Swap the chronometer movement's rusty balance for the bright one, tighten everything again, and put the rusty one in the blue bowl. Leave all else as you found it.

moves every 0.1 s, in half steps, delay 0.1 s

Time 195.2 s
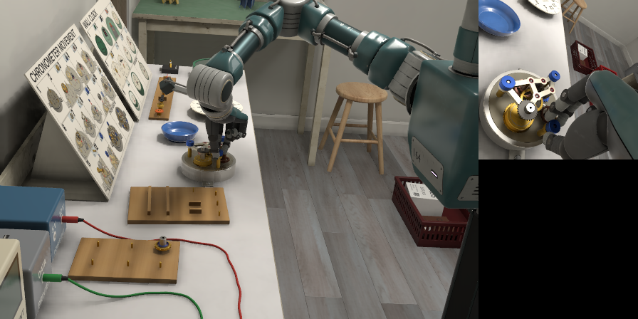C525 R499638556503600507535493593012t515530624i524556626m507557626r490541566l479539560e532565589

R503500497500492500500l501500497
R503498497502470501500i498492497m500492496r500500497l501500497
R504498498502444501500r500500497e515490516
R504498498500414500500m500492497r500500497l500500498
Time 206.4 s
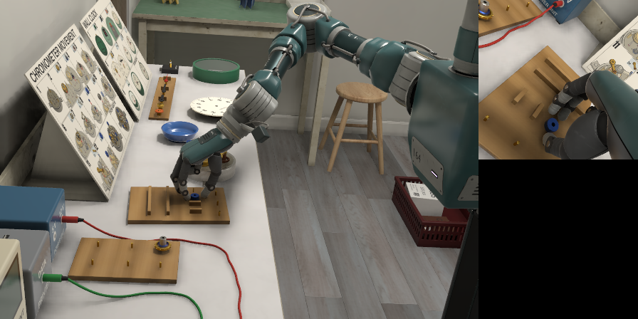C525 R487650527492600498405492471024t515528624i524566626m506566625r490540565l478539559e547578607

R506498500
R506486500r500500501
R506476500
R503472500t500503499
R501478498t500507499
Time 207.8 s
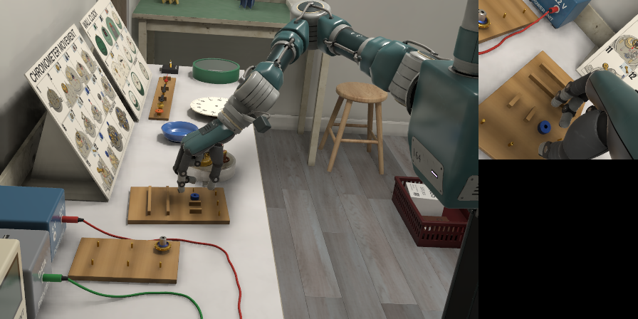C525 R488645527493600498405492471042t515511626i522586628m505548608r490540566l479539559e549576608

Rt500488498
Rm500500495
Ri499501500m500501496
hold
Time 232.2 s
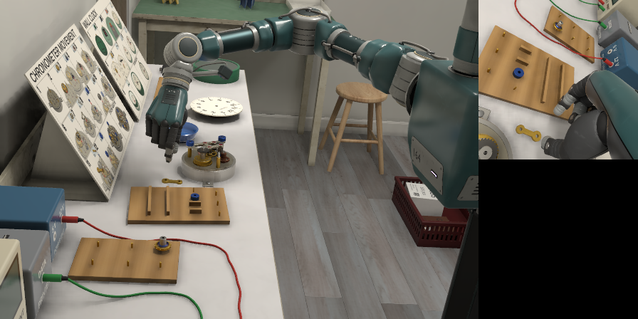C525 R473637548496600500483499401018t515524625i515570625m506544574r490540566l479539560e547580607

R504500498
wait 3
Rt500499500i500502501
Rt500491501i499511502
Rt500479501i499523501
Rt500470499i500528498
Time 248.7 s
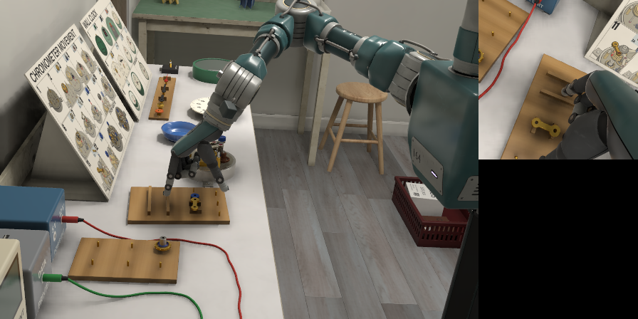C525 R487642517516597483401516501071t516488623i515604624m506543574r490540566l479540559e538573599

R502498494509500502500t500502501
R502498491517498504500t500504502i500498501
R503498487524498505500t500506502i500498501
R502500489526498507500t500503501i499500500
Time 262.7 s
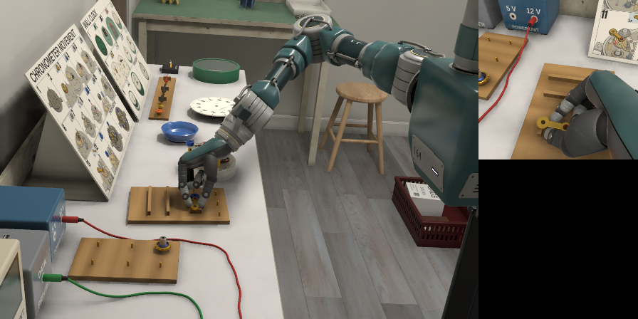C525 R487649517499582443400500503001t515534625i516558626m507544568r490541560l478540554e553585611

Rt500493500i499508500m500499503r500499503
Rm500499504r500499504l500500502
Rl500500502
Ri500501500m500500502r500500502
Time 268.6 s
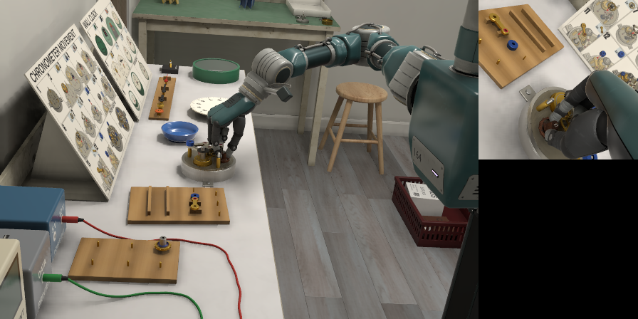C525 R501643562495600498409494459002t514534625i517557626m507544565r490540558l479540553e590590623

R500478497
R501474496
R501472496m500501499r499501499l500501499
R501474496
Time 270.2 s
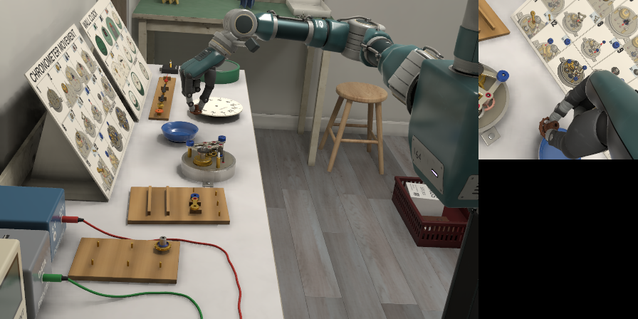C525 R482626596495600497412494453002t513534625i517557626m507545563r490543556l478542550e585587623

R456498578502496501500
R470512553
R485526529
R496540510
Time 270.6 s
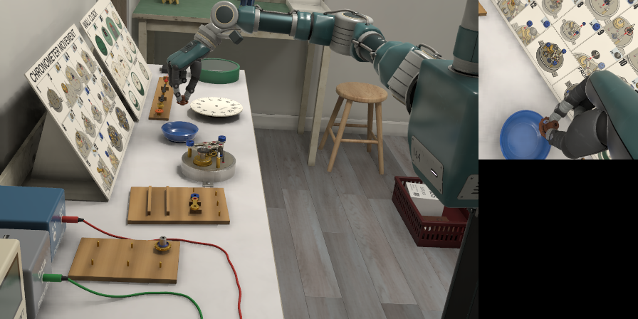C525 R473628611495600497413494450000t513535624i517556626m507545563r490543556l478542550e577583621

R502546501
R503544497
R504532498500500500500
hold
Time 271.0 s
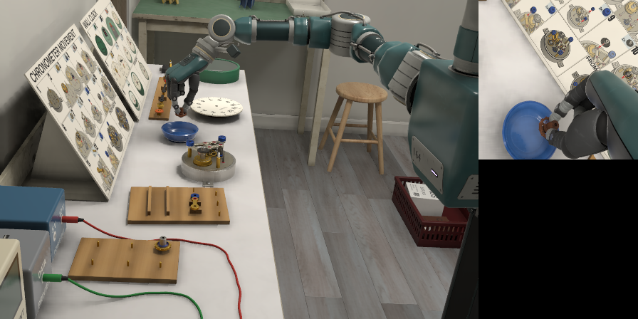C525 R473637611495600497413494451000t513535624i517556626m507545563r490543556l478542551e576583621

R503502497
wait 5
R503496497
hold
hold
hold
R502516494
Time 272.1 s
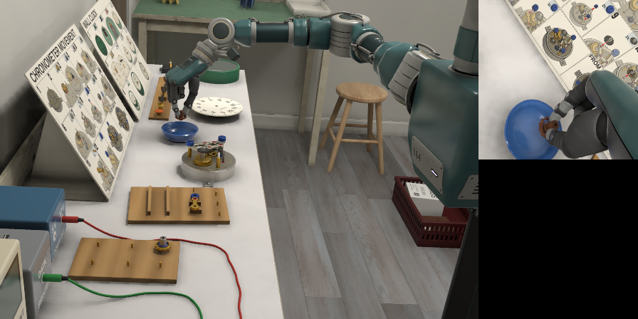C525 R473638611495600497413494451000t513535624i517556626m507545563r490543556l478542550e576584621

R504534493
R505542491
R504536493
R502528494
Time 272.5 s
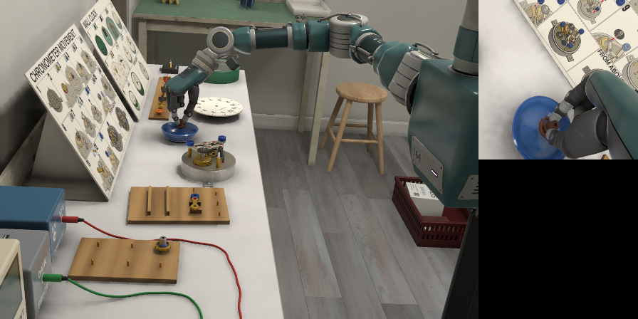C525 R473644610495600497413494451000t513535624i517556626m507545563r490543556l478542550e575584621

R502522494t503513496i501489496
R503512497t501504499i500496499
Rt500499500i500501500
Ri500501500
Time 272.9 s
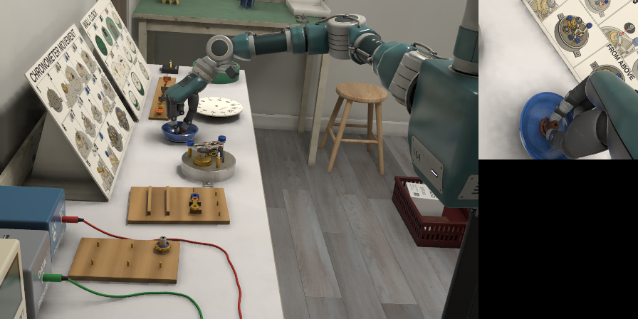C525 R473648610495600497413494451001t513535624i517557626m507545563r490543556l478542550e575585621

Rt500498500i500502500
Rt500498500i500502500
Rt501495500i500506500m500500502r500499501l500499501
Rt502494500i499508500r500499502l501497503
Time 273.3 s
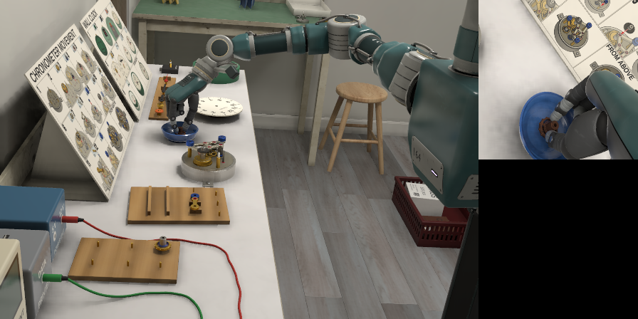C525 R473648610495600497413494451005t513532624i517559626m507545563r490543556l478542551e575585621

Rm500498507r500498506l500499504
Rt501498500i498503500m500498508r500499504l500499503
Rm499499507l500500505
Rm499500502r500498503
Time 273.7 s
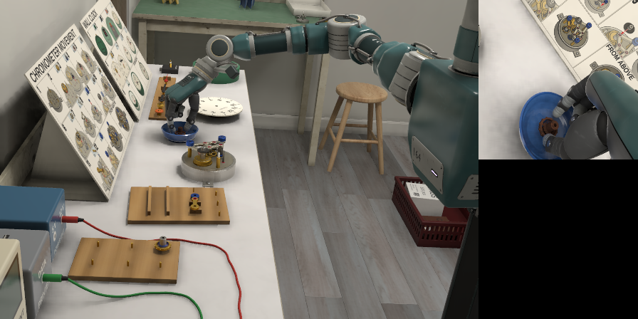C525 R473648610495600497413494451013t514527624i515566626m507543571r490541561l478539555e575585621

Rm500500502r500498503l501500504
Rm500501502r500499503
hold
Rr500501501
Rr500501501
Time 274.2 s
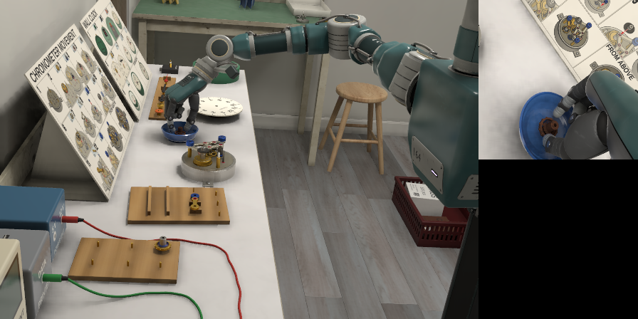C525 R473648610495600497413494451013t514527624i515566626m506543574r490540565l479539560e575585621

Rr500501501
R503488497
R503470497r500500501
R503454497
R503446497
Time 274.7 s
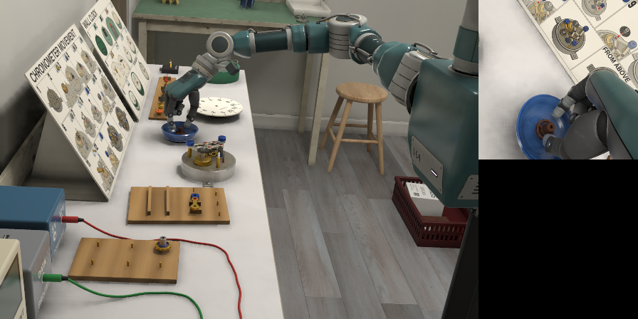C525 R473645610495600497413494451013t514527624i515566626m506543574r490540566l479539560e575584621

R502446494
R502442486
R504452461
R504470425
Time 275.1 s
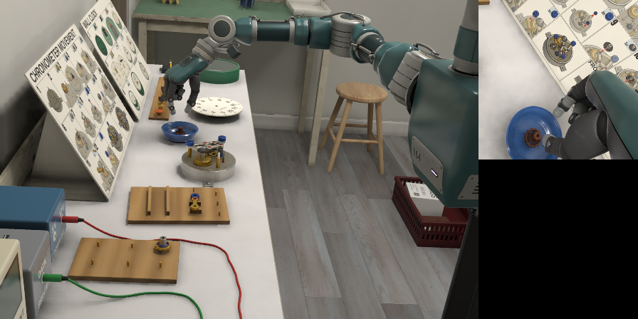C525 R473634608494600497413494451013t514527624i515566626m506543574r490540566l479539560e576584621

R505488399500502500500
R505496388
R505498388500502500500e482488493
R506500389e477482490
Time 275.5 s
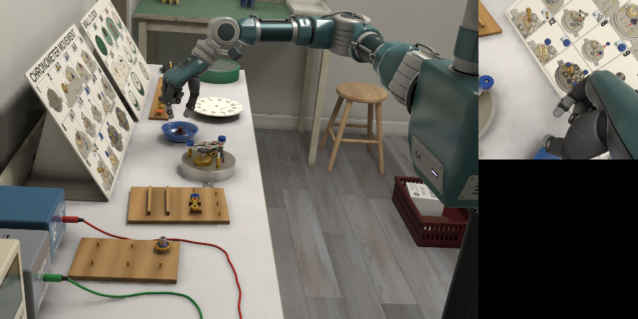C525 R473631589495600498413494451013t514527624i515566626m506544574r490540566l479539560e576583621

R505498388
R506500389500502500500
R505500388
R505500388
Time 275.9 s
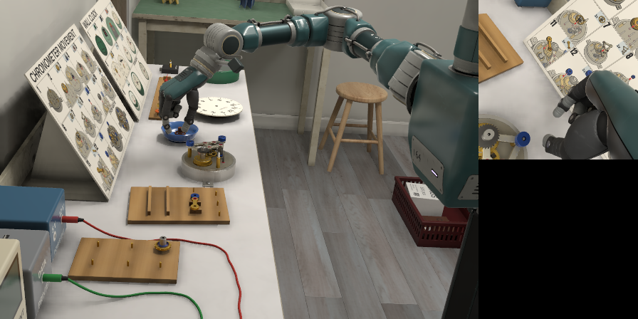C525 R474632566495600498412495452013t514527624i515566626m506544574r490540566l479539560e570580619

R505500388499502502500e446476474
R506498389e444474470
R506498389t501501500e441472465
R506500389e436476458
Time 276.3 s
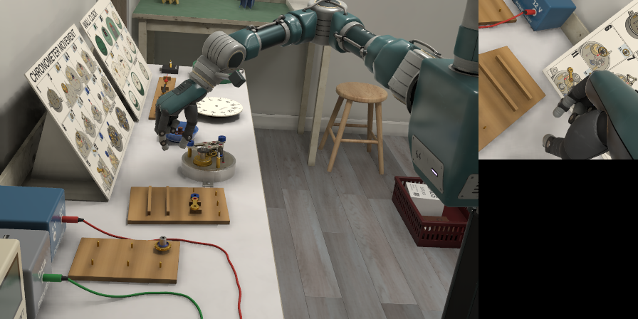C525 R474632544495600498412494453013t514527624i515566626m506544574r490540566l479539560e559575614

R505500388500502500500e431472448
R505500388
R507498387
R507498387499502502500
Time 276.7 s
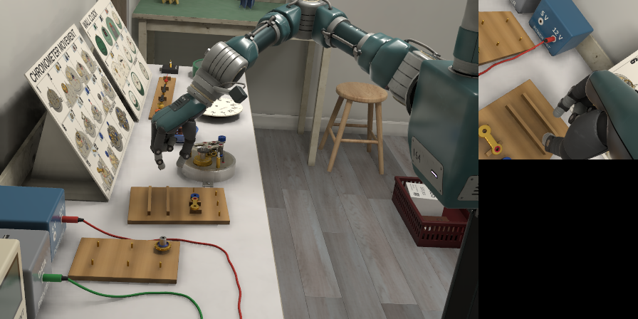C525 R474632522495600498411495454013t515528624i515566626m506544574r490540566l479539560e544569603

R506498389e435484425
R505500390e437486419
R506500389500502500500e441486415
R506502389e445492410
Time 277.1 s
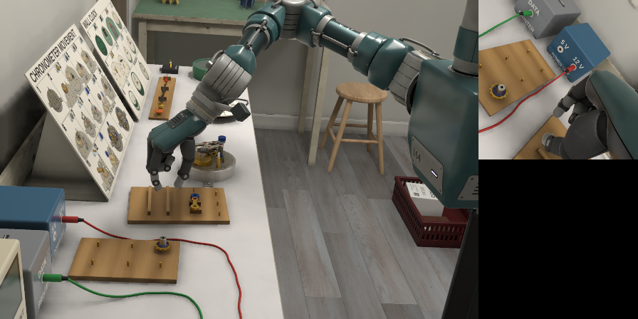C525 R475632499495600498411494455013t515528624i515566626m506544574r490540566l479539560e531566588

R505512399e453502414
R504528419e462514430
R505542449499502502500e474524454
R504544477e484528476
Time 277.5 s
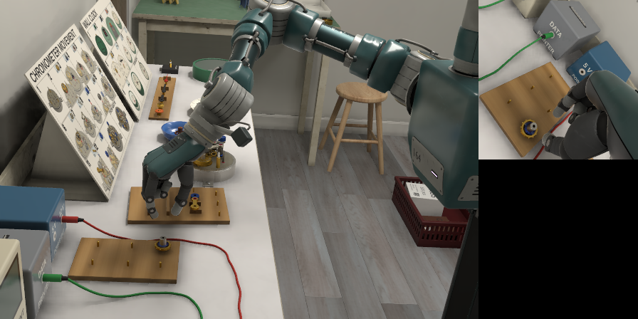C525 R475636481495600498410495456013t515528624i515566626m506544574r490540566l479539560e521566571

R502532494e492520491
R503514500
hold
hold
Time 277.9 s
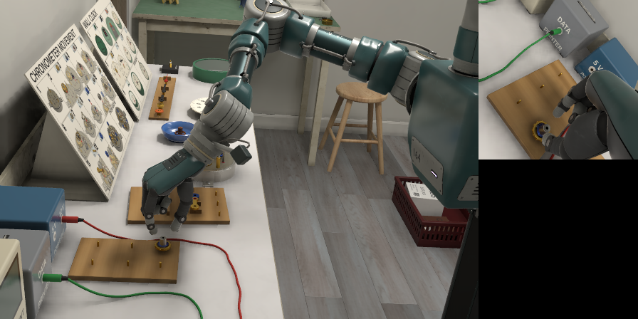C525 R475641479494600498410494457013t515528624i515566626m506544574r490540566l479539560e519569568

hold
hold
hold
R500500500
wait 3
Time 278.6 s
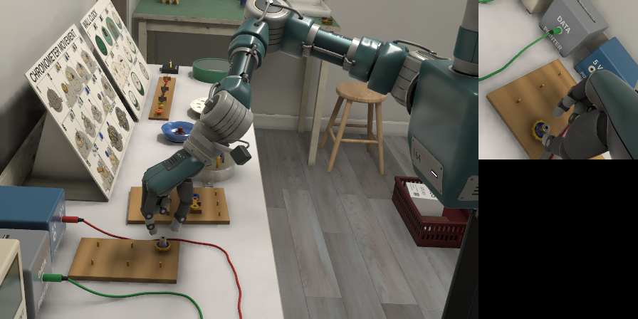C525 R475641480494600498410494457013t515528624i515566626m506544574r490540566l479539560e519569568

R500510497
R495522496
R495526496
R497520497
R500516497500500500500
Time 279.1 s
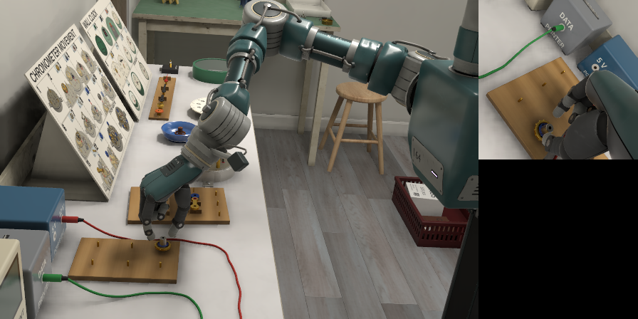C525 R474645479494600498410494456013t515528624i515566626m506544574r490540566l479539560e518572567

R501512498
R501508498
hold
hold
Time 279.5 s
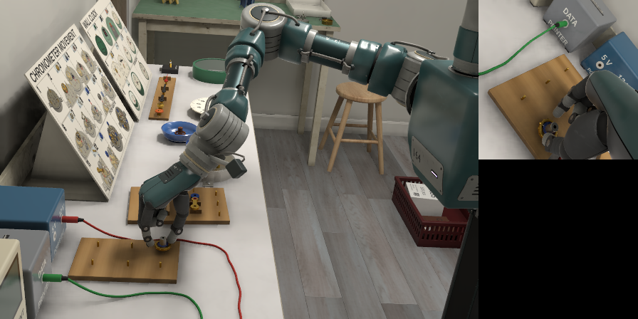C525 R474648479495600498410494456013t515528624i515566626m506544574r490540566l479539560e518573567

Rt499503500i500496500
Rt500505500i501493500
Rt500505500i501493500
Rt500505500i501493500
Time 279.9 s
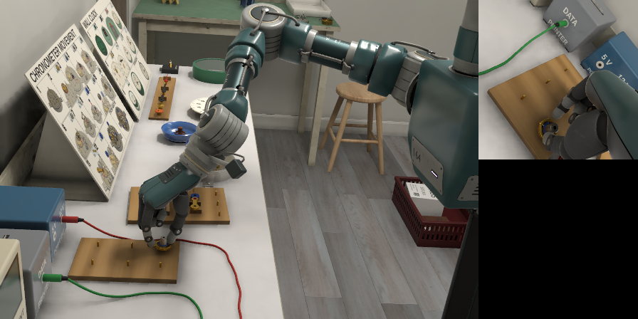C525 R474648479495600498410494456009t515529625i515563626m506544574r490540566l479539560e518573567

Rt500500499i500493500
Rt500499500i500493500
Rt500503499i500496499
Rt500510498i501493497m500500499r500500499l500500499
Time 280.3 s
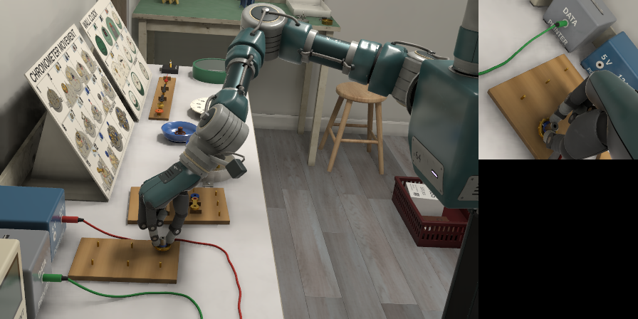C525 R474647479495600498410494456004t515531624i516555627m506544574r490540566l479539560e518573567

Rt501516496i502490495m500500497r500500497l500500497
Rt502519494i502489494l501500497
Rm500500497r500500497
Rt502516495i503486494m500500497r500500497l501501498
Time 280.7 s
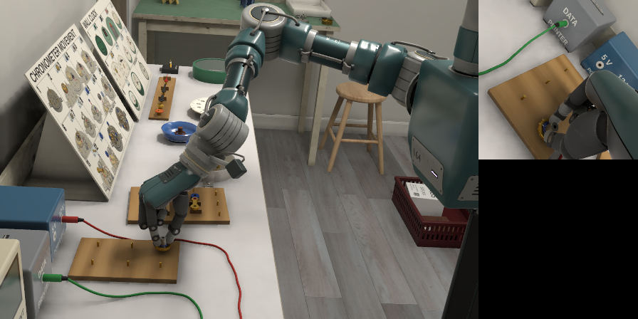C525 R474647479495600498410494456002t514532625i516555626m506544572r490540564l479539557e518573567

Rm500500497r500500497l500500498
hold
Rm500500497r500500497l500500498
hold
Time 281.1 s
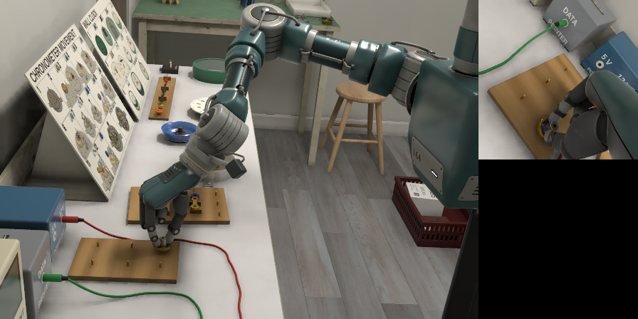C525 R474648479495600498410494456002t514532624i518555626m506544568r490540560l479539555e518573567

R503494497m500500497r500501498l500501498
R503486497
R503478497m500501498r499501498l500501498
R501472498
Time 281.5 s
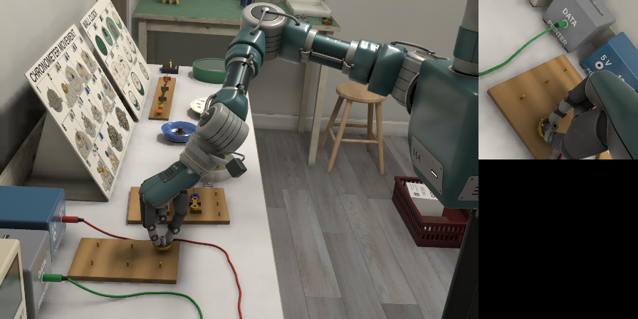C525 R474647479495600498410494456002t514533624i518555626m506544565r491541558l479540552e518573567

R501460498
R501442498m500500499r500502499l500501499e509466505
R508432515e517458517
R516432543e529462543
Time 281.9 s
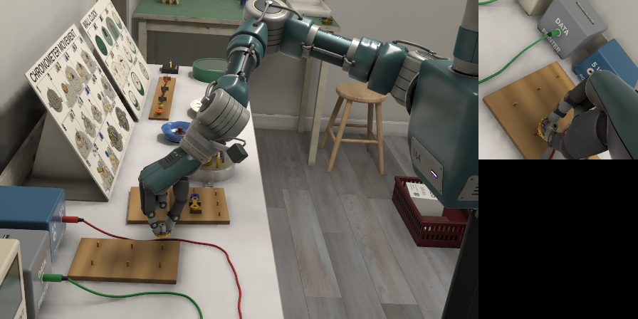C525 R474639479495600497410494456003t514533624i518555626m506545563r490541556l478541551e519569568

R525448572501502498500e540474569
R531472590e547490580
R533492597
R533498600503500500500
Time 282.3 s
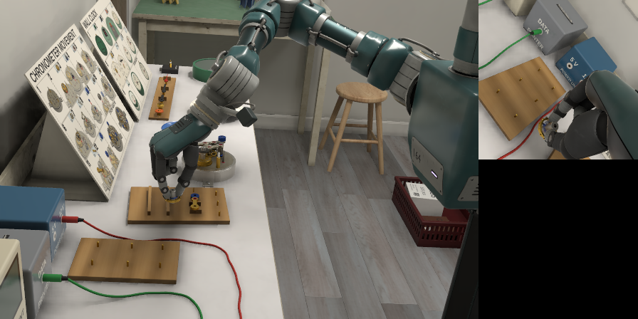C525 R478628492495600498410494457002t514533624i518555626m506545563r490543556l478542550e527563580

R533498600
R533498600e576518587
R533498600501502498500e581522581
R533498600e588526576
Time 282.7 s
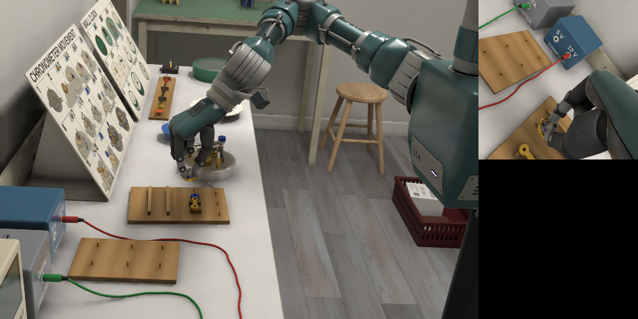C525 R484628513495600499410495457002t514533624i518555626m506545563r490543556l478542550e540566599

R534500601
R534498601
R534498601
R533498600503502500500
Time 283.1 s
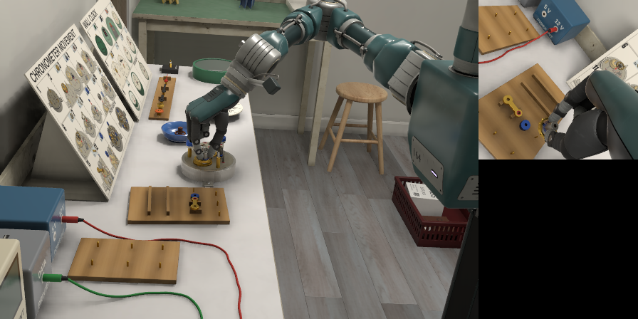C525 R491628533495600499409495458002t514533624i518556626m506545563r490543556l478542550e560573614

R533500597
R533500597
R529504583
R521512561
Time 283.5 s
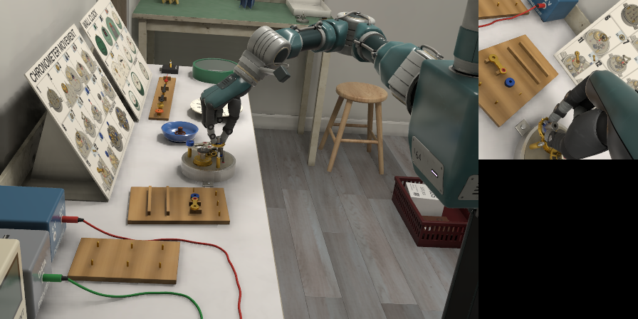C525 R498628554495600499409495459002t514533624i518556626m506545563r490543556l478542550e580584622

R511522533
R505528512
R503524500
R503512497
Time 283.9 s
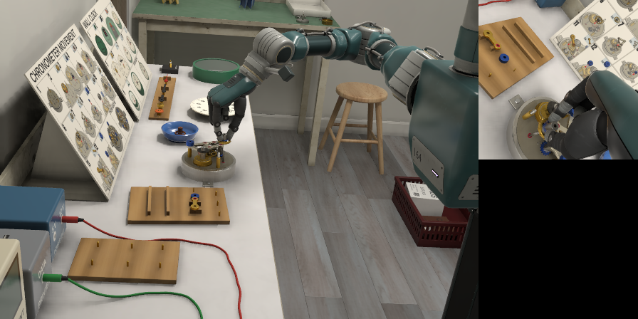C525 R500632563495600500409495459003t514533624i518556626m506545563r490543556l478542550e589589623

hold
hold
R504502498504500501500
R504504495507500504500
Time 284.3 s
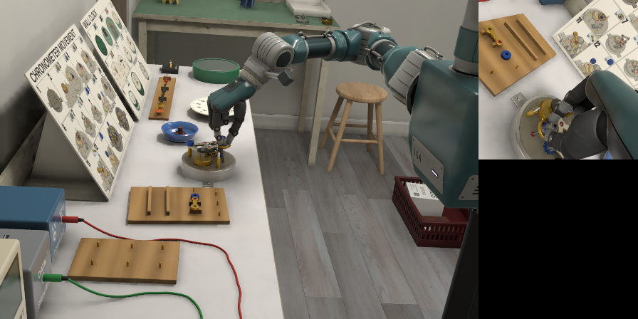C525 R501634562495600500409495459003t514533624i518556626m506545563r490543556l478542550e589590623

R504506495506500505500
R503504497505500504500
R503504497
R501502498
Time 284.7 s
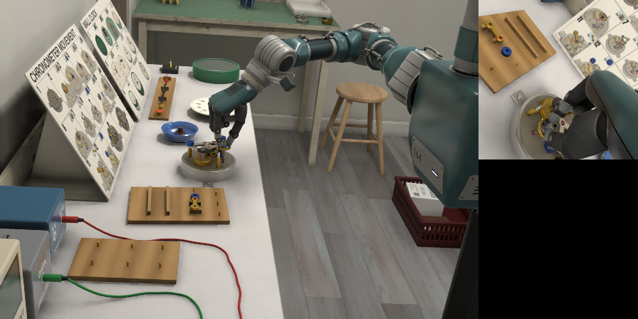C525 R501635562493600504409495459003t514533624i518556626m506545563r490543556l478542550e589589623

R501504498
R501504498
R503504497
hold
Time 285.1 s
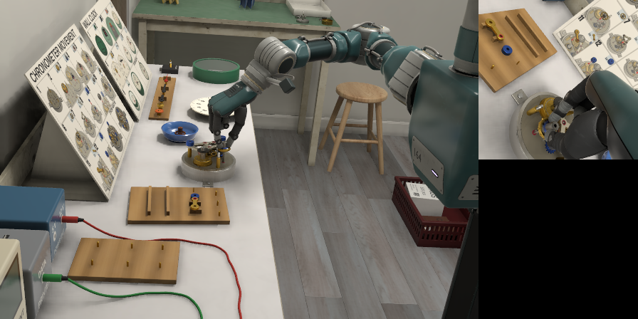C525 R501636562493600504409495459003t514533624i518556626m506545563r490543556l478542550e589589623

hold
hold
R503504497
R501512498
R503522500
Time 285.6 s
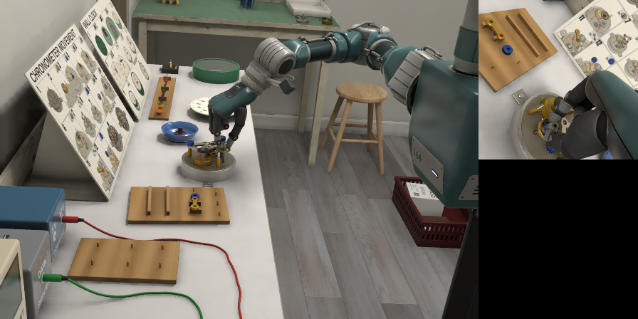C525 R501637562493600504409495459003t514533624i518556626m506545563r490543556l478542550e589589623

R503528500
R503524497
R503516497
Rt502511497i500490496m500500502r500499502l500499501
